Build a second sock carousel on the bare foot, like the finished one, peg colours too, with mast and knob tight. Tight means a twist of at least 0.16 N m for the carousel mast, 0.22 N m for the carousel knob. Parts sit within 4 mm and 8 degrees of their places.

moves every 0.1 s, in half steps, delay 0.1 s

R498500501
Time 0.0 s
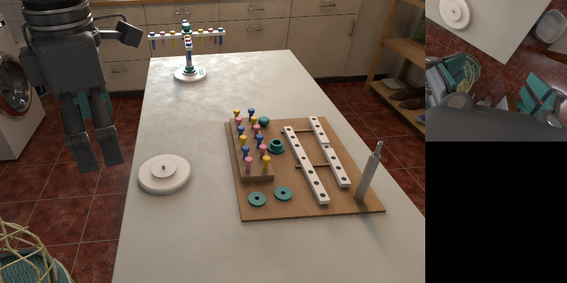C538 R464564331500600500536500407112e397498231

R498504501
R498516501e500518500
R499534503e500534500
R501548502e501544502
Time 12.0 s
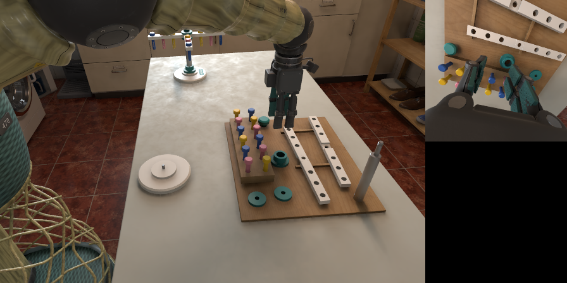C538 R546612414500600500507500400048e476515323

R502530464e504512472
R500544477e509522483
R500552488e509524495
R501552495e509524499
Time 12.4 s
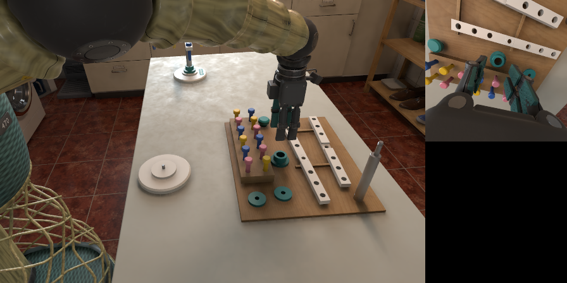C538 R546618408500600500507500400048e477517319

R499544498e508522502
R499536498
R499526498
R500516500
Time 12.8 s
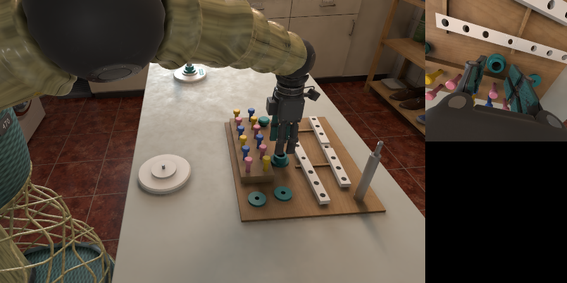C538 R546628407500600500507500400048e479522319

hold
R498502501
hold
hold
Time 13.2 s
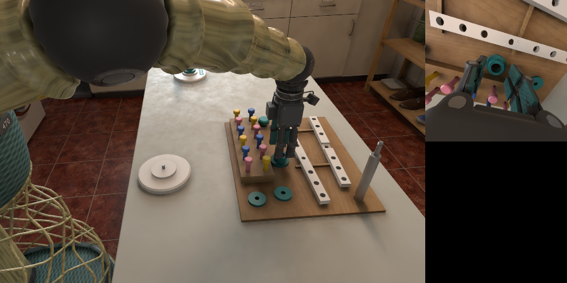C538 R546630407500600500507500400048e479523320

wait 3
R501500502
hold
hold
R498498501
hold
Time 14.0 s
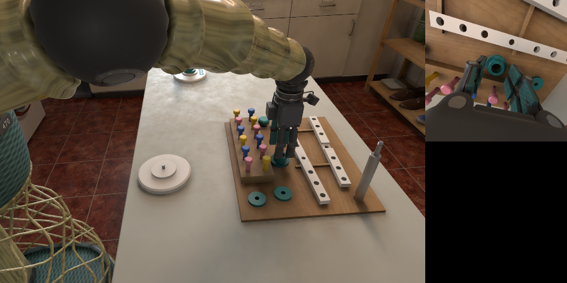C538 R546630407500600500507500400048e479523320

R500500500
R500512500
R500524500
R500528500
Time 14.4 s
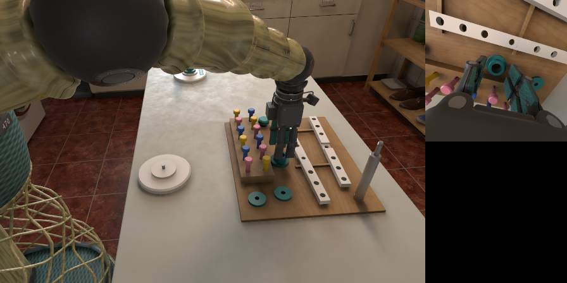C538 R546631407500600500507500400048e479523320

R500526500
R500516500
hold
hold
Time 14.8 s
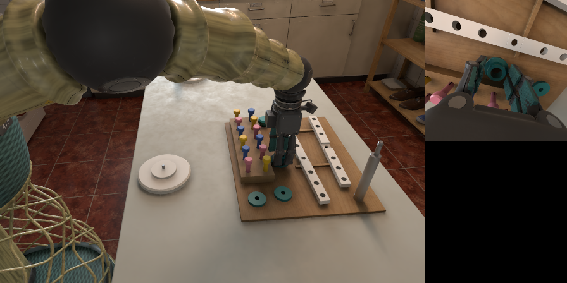C538 R546636407500600500507500400048e480525321

R500500500500502500460
R500500500500502500460e503508494
R500502500500500500460e502508492
R499502498500500500490e501502497
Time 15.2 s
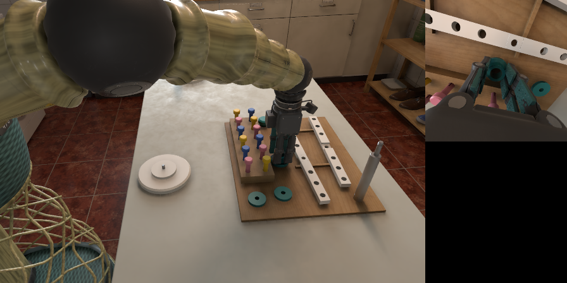C538 R546636407500600500506500400033e480526321

R500502500500500500490
R500502500500500500490
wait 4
R500482500
R498458501
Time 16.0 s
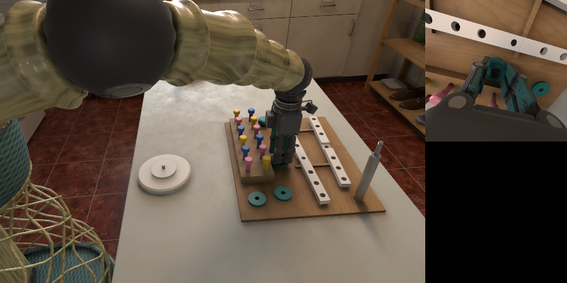C538 R546635407500600500506500400033e480525320

R496428500
R490414499e482456485
R477422497e481458479
R462444494e480458477
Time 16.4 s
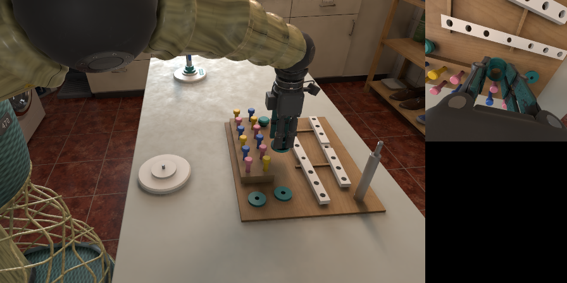C538 R544619406500600500506500400033e476516317

R440462493e477456472
R422474492500502500500e475456468
R409480491e471454466
R401482488499502503500e469454467
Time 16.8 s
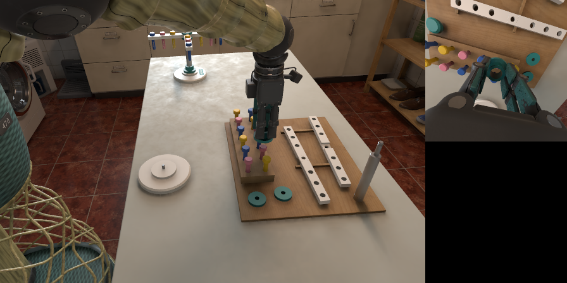C538 R530613405501600500506500400033e472509312

R396490489499502503500e470458469
R393498488499502503500e471460470
R393504488501502502500e472464475
R392510486501502502500e472468479
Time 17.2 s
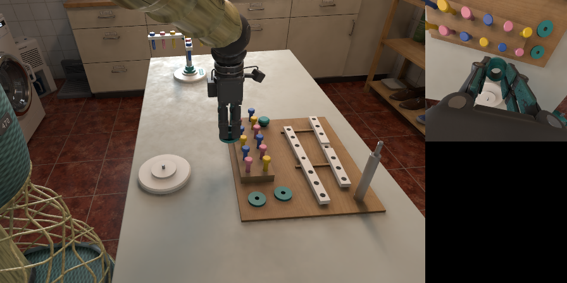C538 R505611402501600500504500400033e463496304

R395516487499502503500e476472486
R396518489e480474493
R402522490e484476500
R412526491e489482504
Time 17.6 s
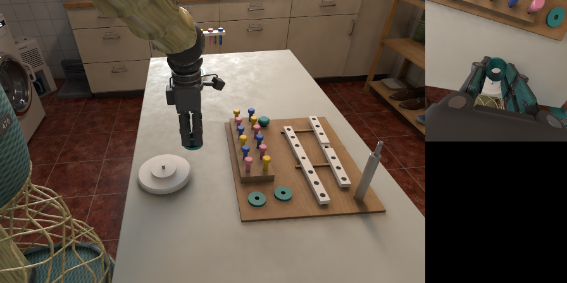C538 R485615399500600500503500400033e459491302

R426530492500502500500e492488509
R439532494
R456526496
R470522497
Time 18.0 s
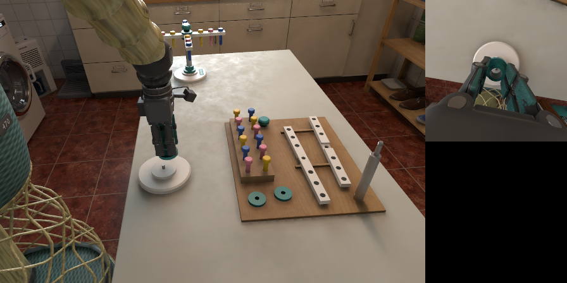C538 R470621398501600500502500400033e457488305

R485518497
R493512500
R497506502
R498502501
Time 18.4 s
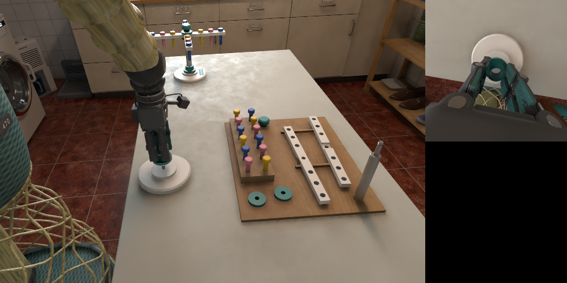C538 R466625397500600500502500400033e457487307

hold
hold
R502502499
R501504497
R501504497
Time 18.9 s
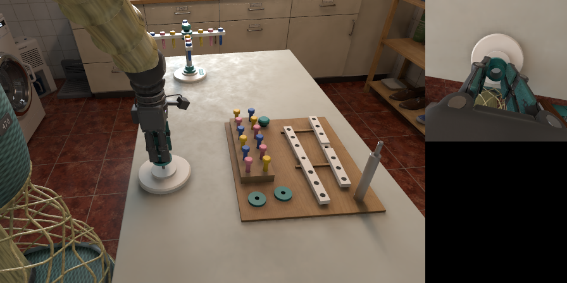C538 R467625397500600500502500400033e458488307

R501504497
R501506497
R502508499e510510497
R500510500e509510499
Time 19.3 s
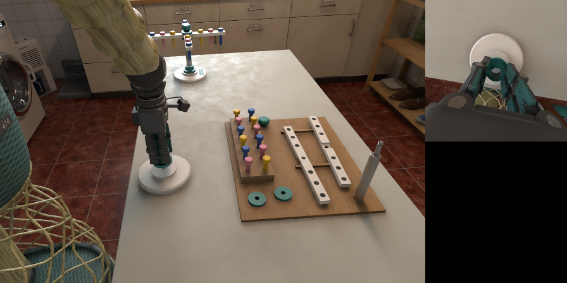C538 R467627396500600500502500400033e459489307

R500510500
R498510501
R498508501
R500510500
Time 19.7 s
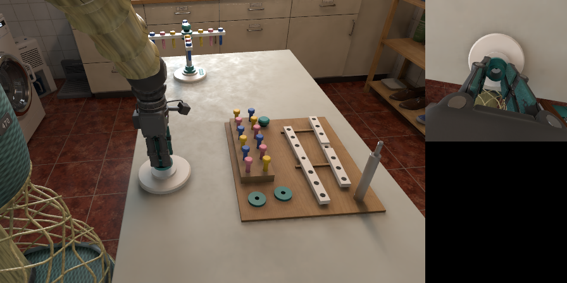C538 R467629396500600500502500400033e459490308

R500510500
R500510500
R500508500
R501508502
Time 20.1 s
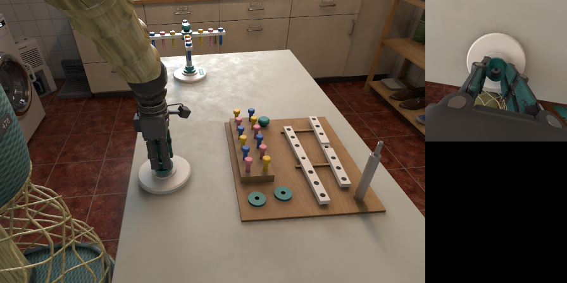C538 R467631396500600500502500400033e460490309

R499508503
R498508501
hold
R500500500
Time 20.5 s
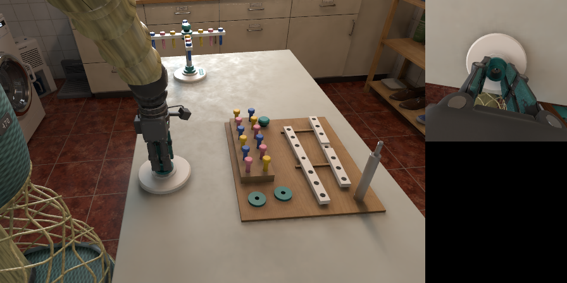C538 R467632397500600500502500400033e461491310

hold
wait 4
R500500500500500500514
hold
hold
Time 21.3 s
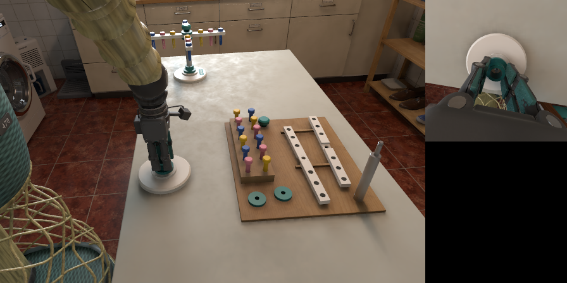C538 R467632397500600500502500400033e461491310

hold
R498490501
R500474500
R511460498500498500487
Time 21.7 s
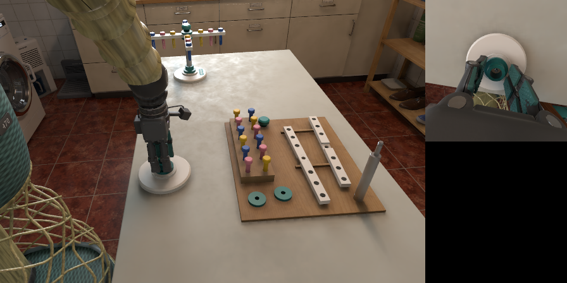C538 R467631397500600500502500400047e459489309

R534454494500494500500e489498458
R556454488501488502500e496512449
R574462485501478502500e503522450
R577470485500468500500e509530456
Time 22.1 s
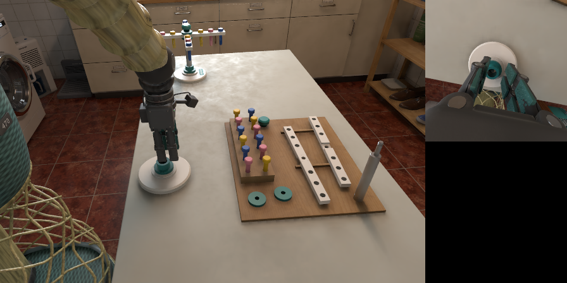C538 R474622395500600500507500400034e458490302

R571476487499464498500e511532463
R566478487499464498500e511528471
R564480486499464498500e511526475
R564480486499462498500e510526478
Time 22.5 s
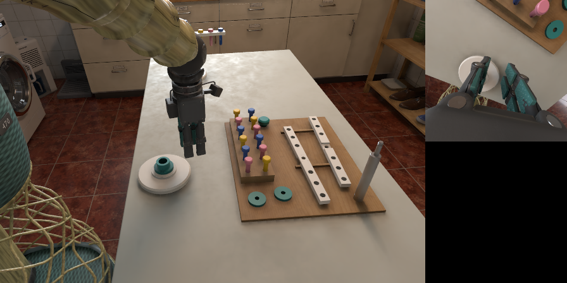C538 R490616392500600500533500405034e460496293

R565480488500464500500e511526482
R565480488500464500500e510526485
R565480488499464498500e510526485
R565480488499462498500
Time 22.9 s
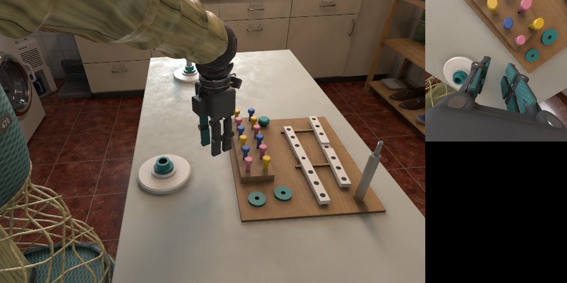C538 R504611389499600500558501418034e462502288

R565478488499462498500
R563480489500464500500
R564480486500464500500e511524496
R564480486499464498500e512526497
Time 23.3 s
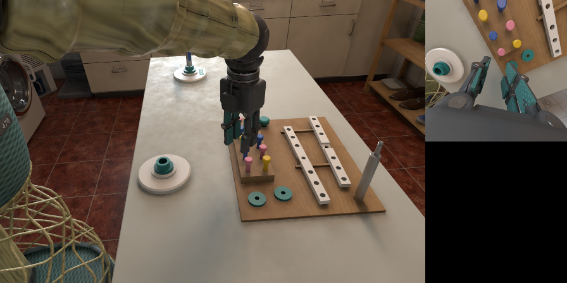C538 R520606386499600500580501440034e465509287

R565480488499464498500e513526499
R565478488499464498500
R565480488500462500500
R565480488500462500500
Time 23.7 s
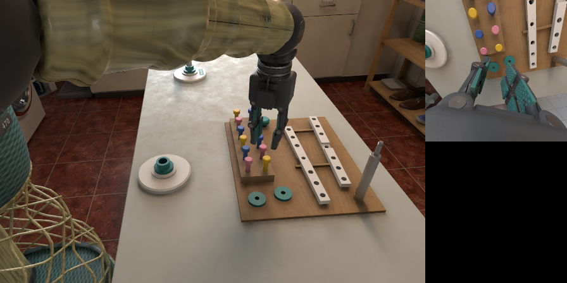C538 R535602383500600500594500465034e468514288

R565480488499464498500
R563480489499464498500e514522513
R563478489501464497500e517526513
R565480485500464500500e516522519
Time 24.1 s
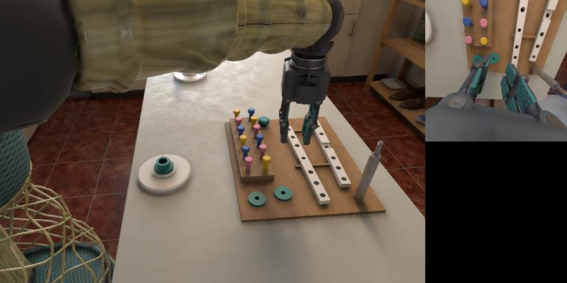C538 R547598380499600500599501489034e471517290

R568478486500464500500e515520526
R574478487499466498500e516522532
R575478486499470498500e519522540
R577480485499476498500e519520545
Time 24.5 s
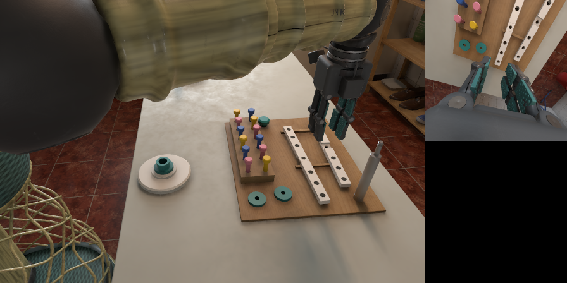C538 R565592377499600500598501519034e476524298

R577484485499482498500e520524551
R571488487499488498500
R561496490499492498500
R547502493
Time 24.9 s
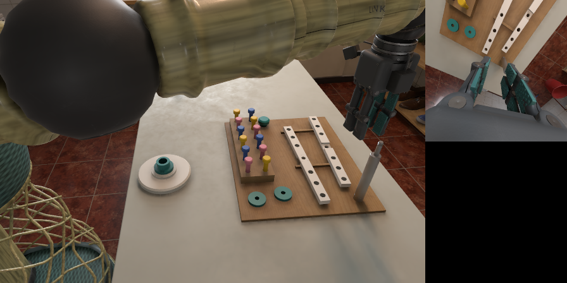C538 R581589373499600500595501531034e480529310

R532508495
R521510497
R511510498
R504508500
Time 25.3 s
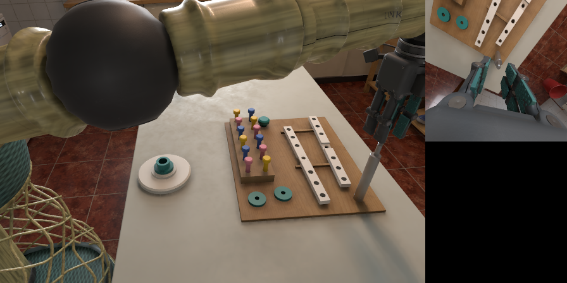C538 R587591372499600500595501532034e482532315

hold
hold
R498500501
hold
hold
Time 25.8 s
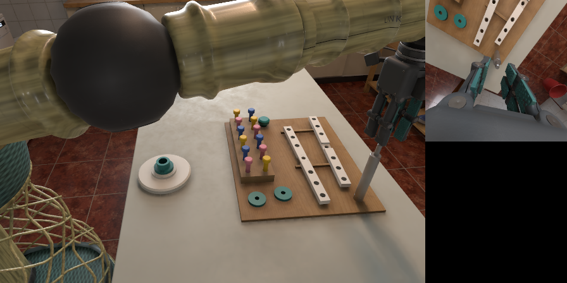C538 R588592372500600500595500532034e482532315

hold
R502510503
R504522507
R503538505
R501548502e504526491
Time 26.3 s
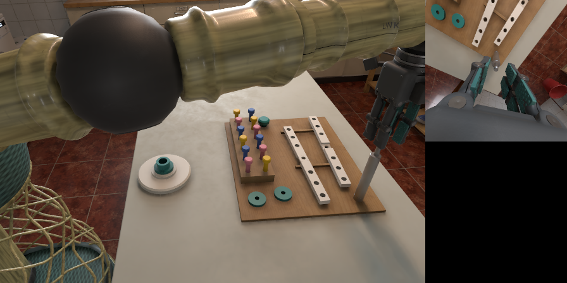C538 R589596373500600500595500532034e482534316

R499554498
R499556498
R499546503
R499536503
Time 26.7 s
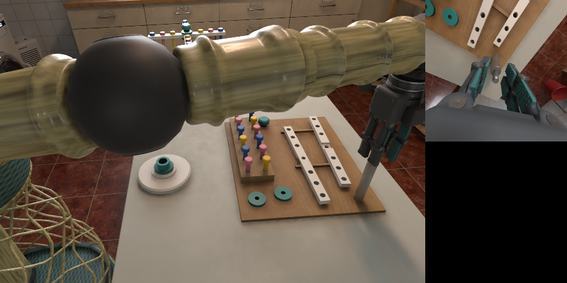C538 R589607372500600500595500532034e483539315

R498520501
hold
hold
R500496500500500500466
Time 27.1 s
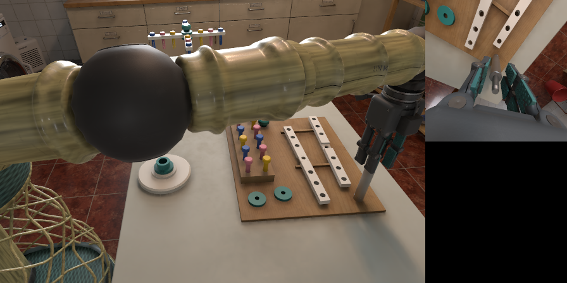C538 R588611372500600500595500532034e484541314

hold
R501500502
hold
hold
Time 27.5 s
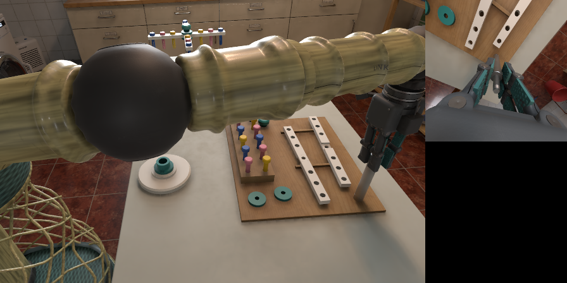C538 R589611372500600500595500532019e484541315

R498502501
hold
hold
hold
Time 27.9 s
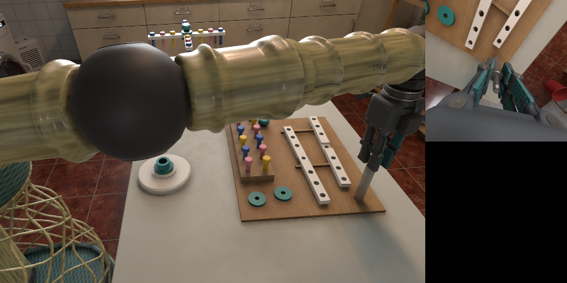C538 R588611372500600500595500532019e484541314

R498484501
R492464502500498500500
R471448505502494499500e489466469
R444446512500490500500e482460450
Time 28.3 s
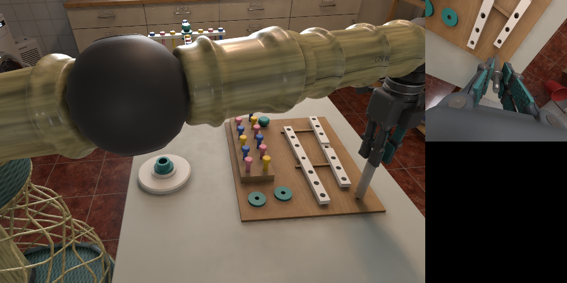C538 R586605373500600500594500534019e482537312

R428450512500480500500
R420456517501470502500
R420462517501466502500
R424466516501464502500e480472454
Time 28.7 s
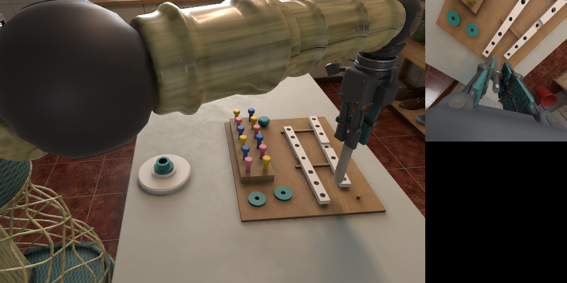C538 R569596376501600500586499552019e477526299

R426470515499462503500e480478458
R425472514499462503500e481478463
R424472516501462502500e481480463
R422474517501462502500e482482464
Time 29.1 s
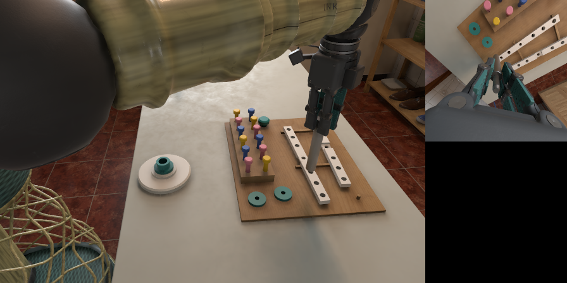C538 R553589380501600500567500574019e473521290

R423480515501464502500e482482469
R424482516500464500500e483486471
R421486516498462501500e486494471
R420488517499462503500
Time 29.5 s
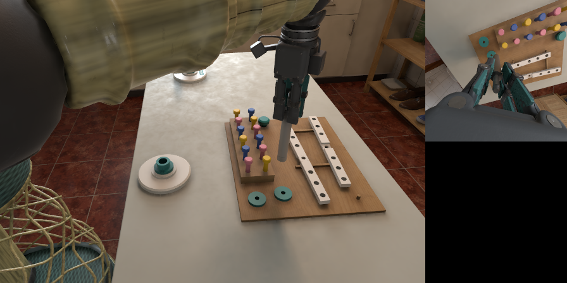C538 R536586383501600500544500590019e469518283

R421494516501462502500
R420496517501462502500
R420500517501464502500e492498482
R422502517498464501500e493502483
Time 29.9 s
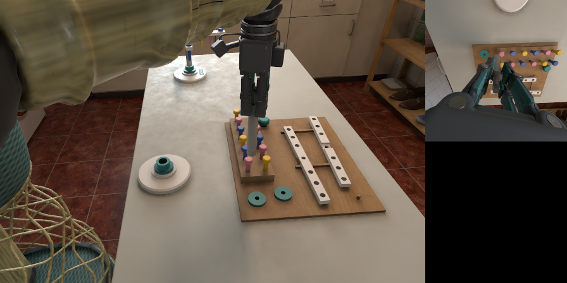C538 R521585386501600500521500598019e466517279

R422504517498462501500e495502487
R420504517501462502500e493498488
R417506516501464502500e496502489
R417508516501466502500e496500493
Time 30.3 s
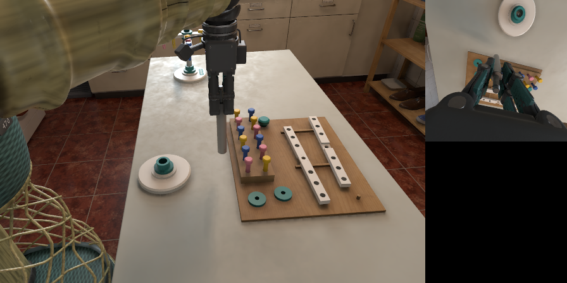C538 R504586389501600500493500600019e465516276

R415512517499468503500e498500497
R413514518498472501500e501500502
R414516520500478500500e503500505
R416520519501482502500e502498508
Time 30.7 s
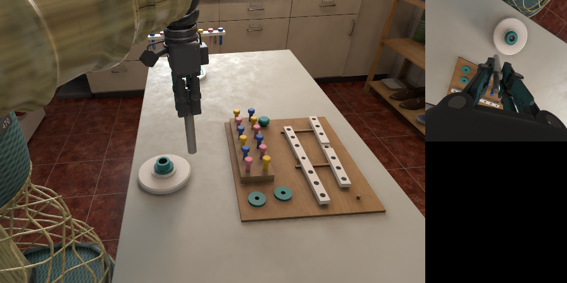C538 R485589393501600500471500596019e464516275

R428524516501488502500e503500510
R443526513e506502510
R458524508501498502500e506504510
R471522505e505504509
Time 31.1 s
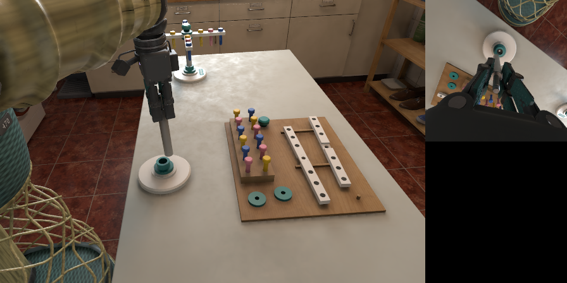C538 R469595396500600500464500593019e465516278

R483516503e504506507
R492510502
R497506502
hold
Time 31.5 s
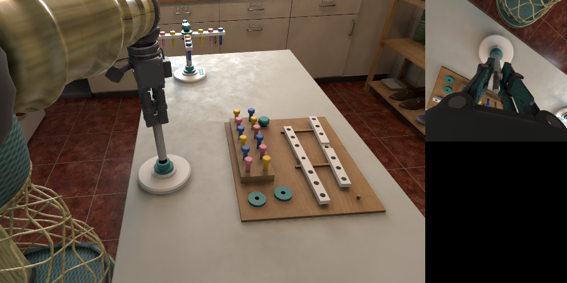C538 R467598397500600501464499593019e466517278

R500500500
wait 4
R500502500
R500504500
R498508501
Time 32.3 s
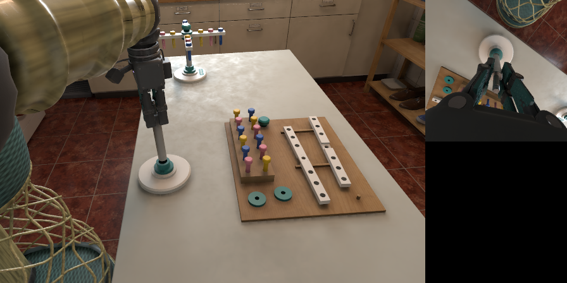C538 R467598397500600501464499593019e466517278

R499508503
R499508503
R500508500
R500498500
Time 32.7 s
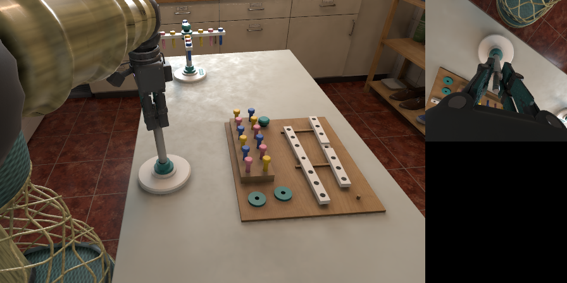C538 R467600397500600501464499593019e467518279

hold
hold
hold
hold
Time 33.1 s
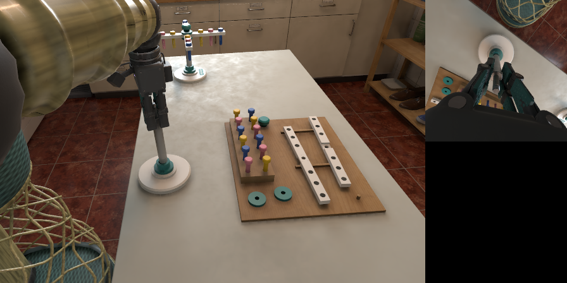C538 R467600397500600501464499593019e466518279

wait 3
R500496500
hold
R497498499
R497502499
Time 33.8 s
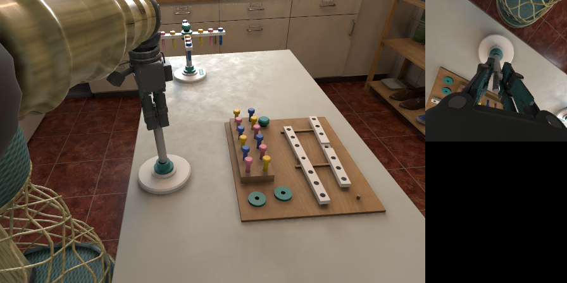C538 R467600397500600501464499593019e466518278

R497504499
R498508501
R500510500
R500508500
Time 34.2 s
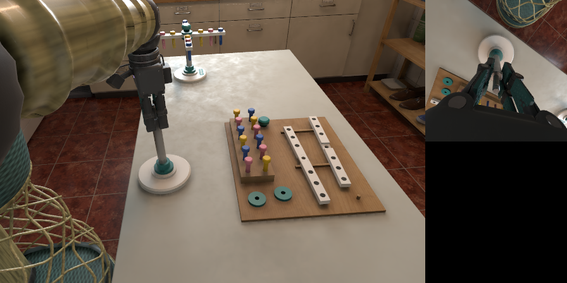C538 R467601396500600501464499593019e466518278

R497508499
R497508499
R500508500
R500508500
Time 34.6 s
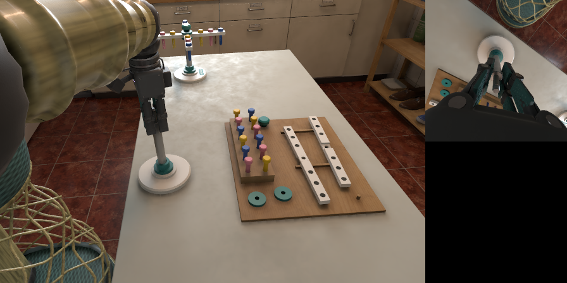C538 R467604396500600501464499593019e467519279

R500508500
R498508501
R498508501
R500506500
